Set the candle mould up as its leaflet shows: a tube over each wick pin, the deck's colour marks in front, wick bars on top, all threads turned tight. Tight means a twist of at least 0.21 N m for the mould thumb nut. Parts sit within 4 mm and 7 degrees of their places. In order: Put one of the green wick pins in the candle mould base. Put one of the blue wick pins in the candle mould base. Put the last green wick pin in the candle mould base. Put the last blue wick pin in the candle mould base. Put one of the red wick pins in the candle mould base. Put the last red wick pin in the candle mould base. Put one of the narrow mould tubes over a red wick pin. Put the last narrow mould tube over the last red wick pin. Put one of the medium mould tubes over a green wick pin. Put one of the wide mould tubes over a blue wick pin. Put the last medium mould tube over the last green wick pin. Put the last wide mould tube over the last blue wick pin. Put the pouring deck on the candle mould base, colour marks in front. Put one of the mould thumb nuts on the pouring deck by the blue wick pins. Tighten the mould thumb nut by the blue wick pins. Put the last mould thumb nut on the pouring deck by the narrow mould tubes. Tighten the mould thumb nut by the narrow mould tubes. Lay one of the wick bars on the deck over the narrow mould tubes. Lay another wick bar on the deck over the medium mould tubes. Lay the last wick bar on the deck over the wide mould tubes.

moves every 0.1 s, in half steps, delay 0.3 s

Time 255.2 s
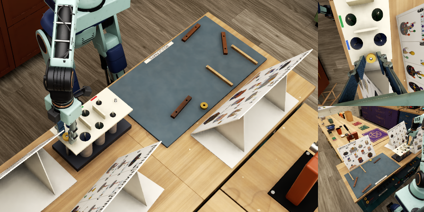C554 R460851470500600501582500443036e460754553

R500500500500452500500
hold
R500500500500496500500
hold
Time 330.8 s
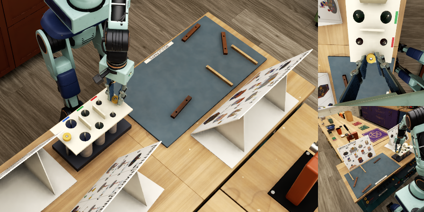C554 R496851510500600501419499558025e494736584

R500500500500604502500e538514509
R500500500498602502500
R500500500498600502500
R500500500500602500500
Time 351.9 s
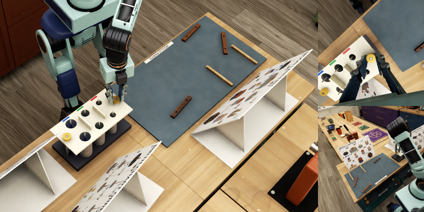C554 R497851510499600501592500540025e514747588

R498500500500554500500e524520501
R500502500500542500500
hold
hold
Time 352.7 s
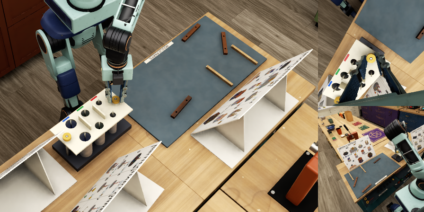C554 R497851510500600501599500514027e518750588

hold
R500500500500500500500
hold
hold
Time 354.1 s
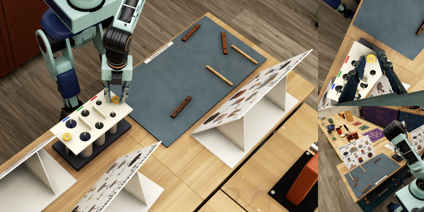C554 R497851510500600501599500512036e517750588

R502500500498456500500
R502500500500484500500
hold
R498500500500500500500
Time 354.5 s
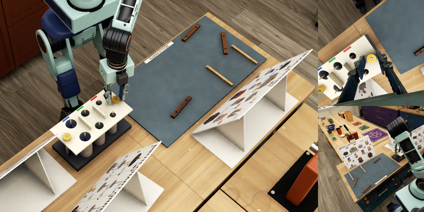C554 R497851510500600501585500553036e513746588

hold
R500500500500500500481
hold
hold
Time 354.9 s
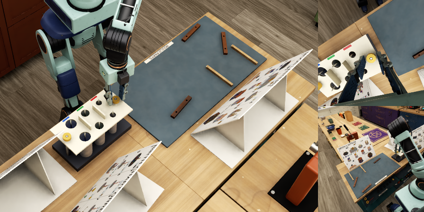C554 R496851510500600501584500555036e513746588

hold
hold
hold
R498500500500502500500
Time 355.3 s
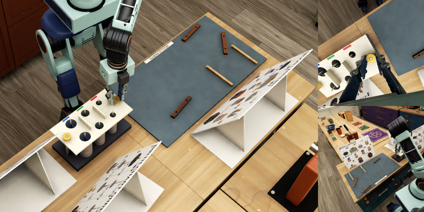C554 R497851510500600501584500555026e513746588

R498500500500518500500
R498500500500538500500
R500500500498534500500
hold
R500500498500504500500
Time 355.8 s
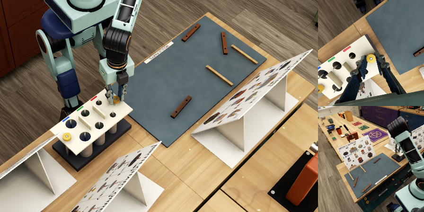C554 R496851510500600501591499542026e514747588

hold
hold
R500500498500518500500
R500500498500532502500
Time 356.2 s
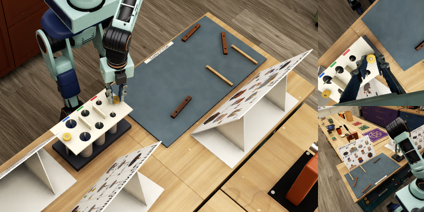C554 R496851510500600501593500537025e514747588

R500500498498526502500
hold
hold
hold
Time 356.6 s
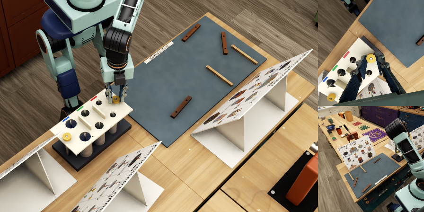C554 R497851510499600501597500524026e516748588

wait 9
R498500500500524500500
R498500500500546500500
R498500500500546500500
R498500500500534500500
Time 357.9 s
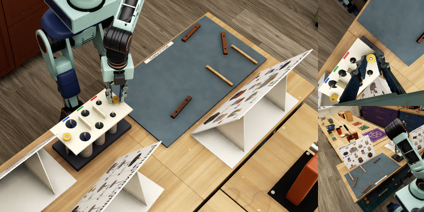C554 R497851510499600501598500521026e517749588

R498500500500518502500
hold
R498500500500502500500
hold
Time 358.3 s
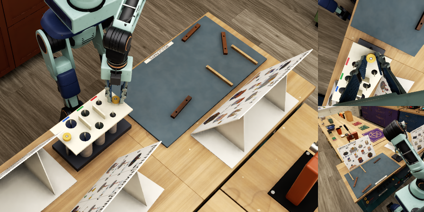C554 R497851510500600501600500493027e519751588

hold
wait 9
R498500500500500500510
R498500500500500500508
hold
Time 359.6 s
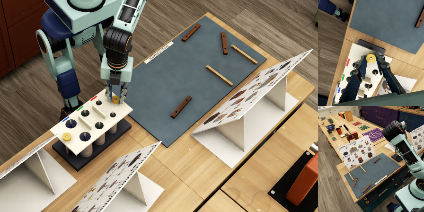C554 R497851510500600501600500491027e519751588

hold
R502498500
R502484500
R500466500e500494510
R498456500
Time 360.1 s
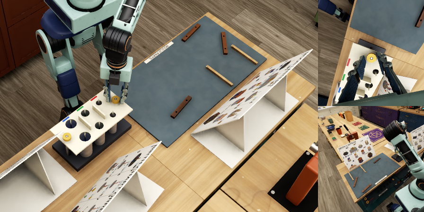C554 R496851510500600501600500491035e519751588

R496454496
R483466479500494500500
R465480461500490500500
R450494445502486500500
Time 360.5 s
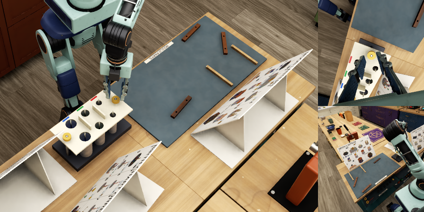C554 R496844510500600501600500491035e518749590

R440500436502484500500
R436502430500484500500
R434500428498482500500
R434500428498482500500
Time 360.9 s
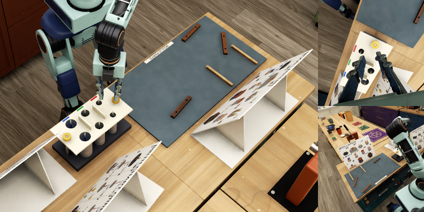C554 R488840501500600501600500500035e512751579

R434500430498482500500
R438502432498482500500
R440502436498482500500
R449502447498486498500
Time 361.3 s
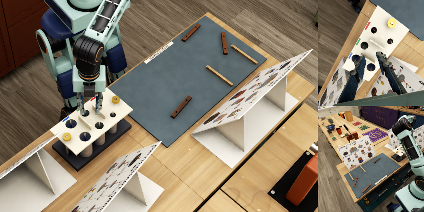C554 R474840485499600502599500513035e502757563

R463500461498490498500
R479500477
hold
hold
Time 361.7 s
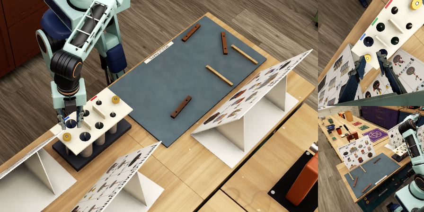C554 R462840472500600502597500525035e491763552

hold
R502520498
R502538496
R502546498e512520492
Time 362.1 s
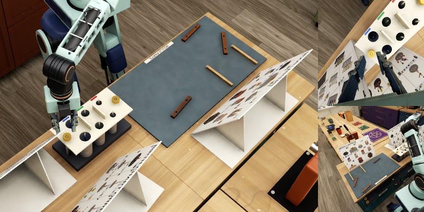C554 R460840470500600501597500526035e491763551

R500538500
R500528500
R500516500
R500508500
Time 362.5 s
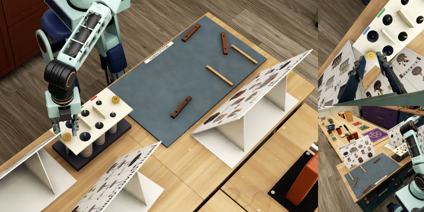C554 R460848470500600501597500526035e492767550

hold
hold
R498498500500498500480
hold
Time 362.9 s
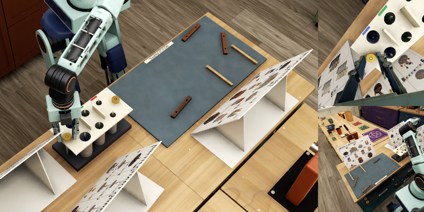C554 R461851470500600501597500526035e493768550

R500500500
hold
hold
hold
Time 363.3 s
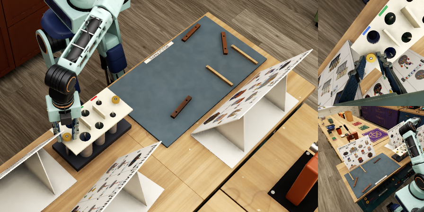C554 R460851470500600501596500527035e493767550

hold
hold
R500500500500504500500
R500500500500522500500
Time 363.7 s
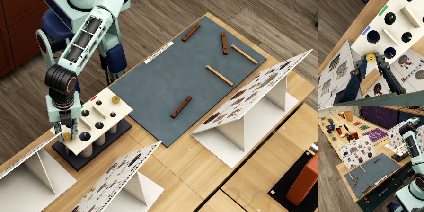C554 R460851470500600501596500527026e493767550

R500500500500536500500
R500500500500528500500
hold
hold
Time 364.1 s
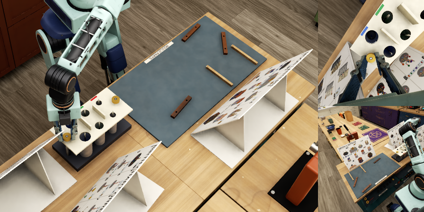C554 R460851470500600501599500513025e493768549

R500500500500518500500
R500500500500528500500
R500500500500520500500
hold
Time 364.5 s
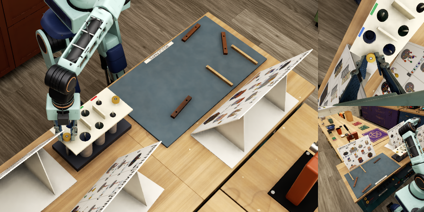C554 R460851470500600501600500504026e493768549

hold
R500500500500502500510
R500500500500502500509
hold
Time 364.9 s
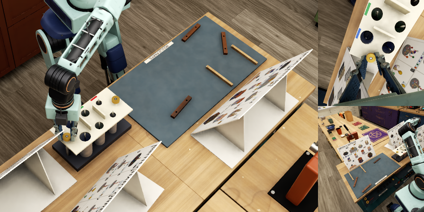C554 R460851470500600501600500496026e494769549

hold
R500496500
R502472502
R504446504500498500500
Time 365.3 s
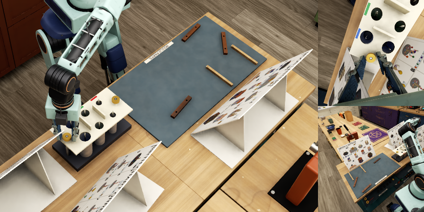C554 R460851470500600501600500496035e494769549

R512428512500492500500
R523428521500486500489
R539448535500476502500e529462543
R551474549500468502500e541462553
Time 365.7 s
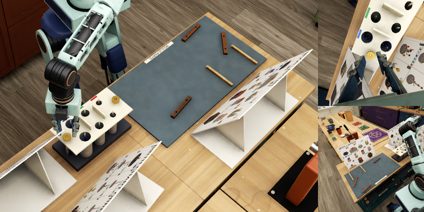C554 R461841471500600500600500498035e493764552

R558494558500462500500e540460559
R560502560502460500500
R562506562502458500500
R562508562502460500500
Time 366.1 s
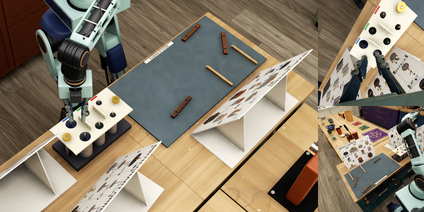C554 R472834481500600499598500520024e500755563

R562508562500460500500
R564508562500458500500
R564508562502458500500
R560508558502460500500
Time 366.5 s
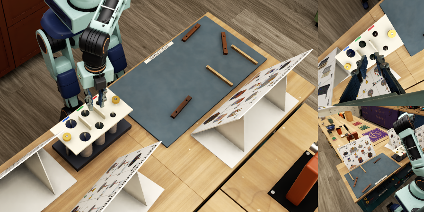C554 R485836494500600499587500549024e506747578

R560510560502460500500
R562510562502460500500
R564512562500460500500
R562512560500460500500e501484550
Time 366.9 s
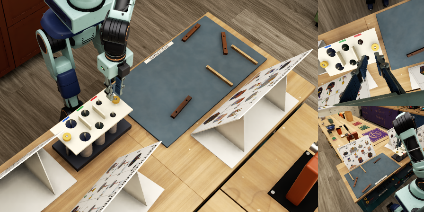C554 R499838508500600500567500574024e507740591

R560514560502460500500
R562516560502462500500
R562518560500462500500
R562518564500458500500
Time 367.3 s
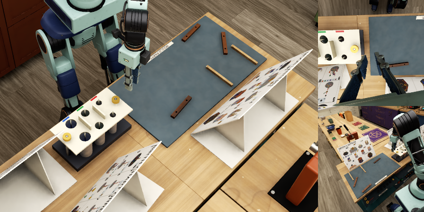C554 R512841522500600500541500591024e506736602

R562518562502458500500
R562518560502460500500
R564520562502460498500
R562518562500460498500
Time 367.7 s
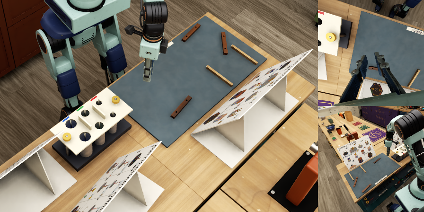C554 R526845535500600500511500599024e505734609

R562518564500460500500
R562518564502460500500
R564520562502458500500
R562520560500460498500
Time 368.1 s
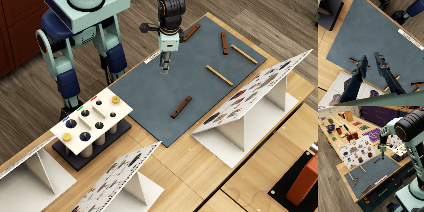C554 R539849549500600500481500598024e505733615

R562520564500460498500
R562520564502460500500
R562518562502460500500
R564518562502458498500
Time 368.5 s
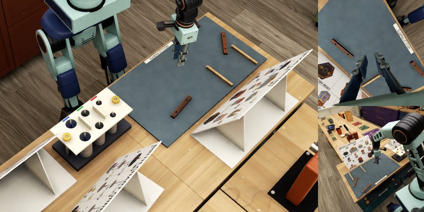C554 R553853562500600500452500587024e507734618

R562520564500458498500
R562520562500460498500
R562520564502460500500e529520521
R562518562502460500500
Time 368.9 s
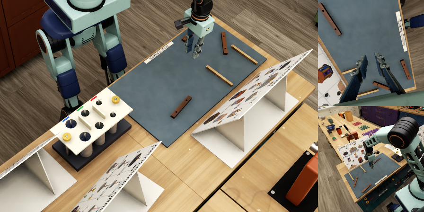C554 R566857576499600500427499568024e512737622

R564520564500458498500
R560518560500460498500
R560518562500460498500
R560520562500460500500
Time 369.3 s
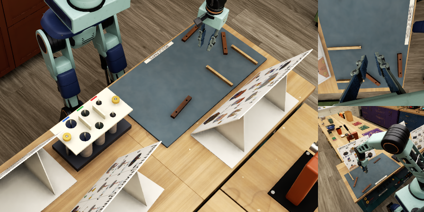C554 R580862589499600501409499542024e519742626

R558518558502462500500
R553516552502466498500
R543514543500472498500
R531510533500480498500
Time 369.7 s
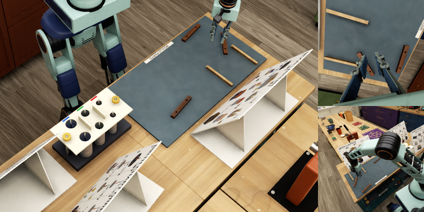C554 R593865603498600500401498513024e526749629

R517504519502488498500
hold
hold
hold
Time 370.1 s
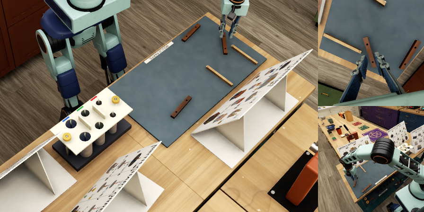C554 R600868610499600501400499497024e529753630

hold
R500522498
R500542496498500500500
R500548496
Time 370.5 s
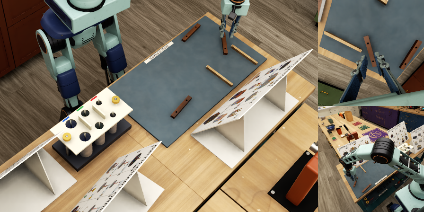C554 R600868610499600501400499497024e529753630

R500540500
R500528500
R500516500
R500508500
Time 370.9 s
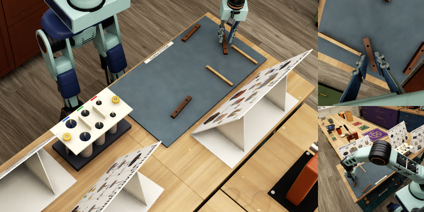C554 R600877609499600500400499497024e533757630

hold
hold
R500498500500500500486
hold
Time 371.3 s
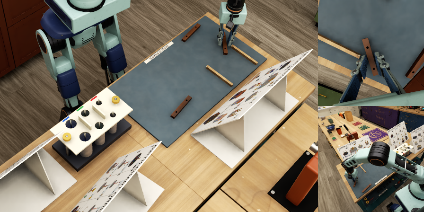C554 R600879609499600500400499497024e533758630

R500500500
hold
R500498500
R500480500500500500494
R500458500
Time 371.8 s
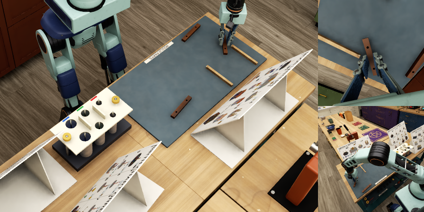C554 R600879609499600500400499497016e533758630

R500450500
R500456500
R500476500
R500492500
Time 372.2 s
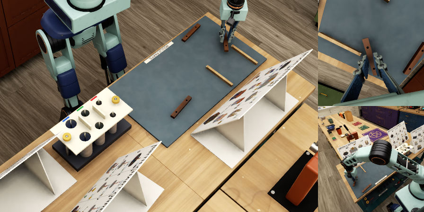C554 R600872609500600500400500497016e530754630

hold
hold
R484496484500498500500
R467490467500494500500
R447484448500490500500
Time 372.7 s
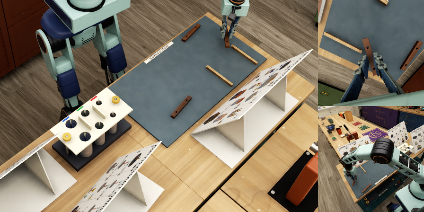C554 R600868609499600500400499497016e529753630

R436480438500486500500e463462475
R428480430500484500500e459462473
R426480428500486502500
R428480428500486502500
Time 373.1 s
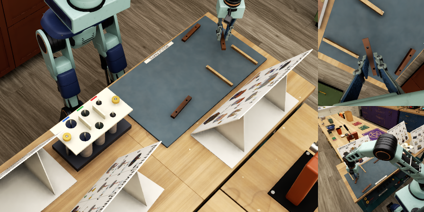C554 R592866601500600500400500491016e523746625

R428480430500484502500
R424478428498484502500
R426478428498486502500
R426480428500486502500
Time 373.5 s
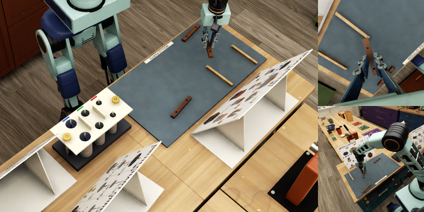C554 R576862585500600501402500479016e514738617

R424480428500484502500
R424480428500484502500
R426480428500484502500
R426480426500486502500
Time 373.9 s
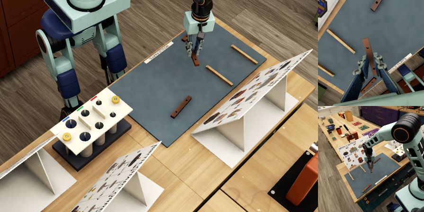C554 R560857570500600500405500468016e504733611

R426480426498486500500
R426480428498484500500
R426480430500484502500
R426480430500486502500
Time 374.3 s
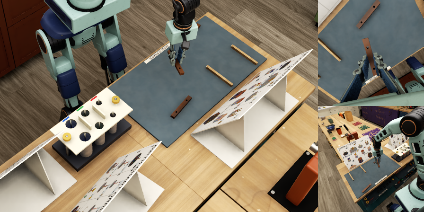C554 R544853554500600501410500457016e496730605

R426480428498486502500
R426480428498484500500e487500480
R428480430500484500500
R426480428500484502500
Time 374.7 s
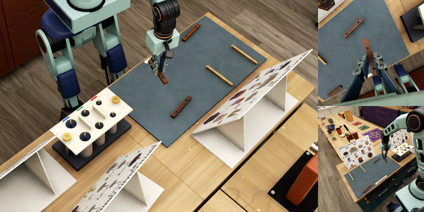C554 R527848538500600501415500447016e490729600

R424482428498486502500
R424486428498486502500
R426490428500484500500
R430498432500486500500
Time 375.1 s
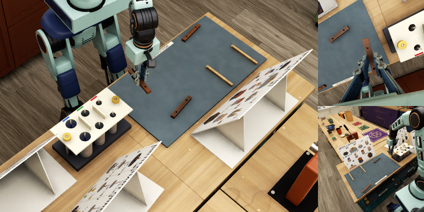C554 R511844523500600501422500437016e488730593

R436504438498488502500
R449506451498490502500
R463506465498492500500
R480504483
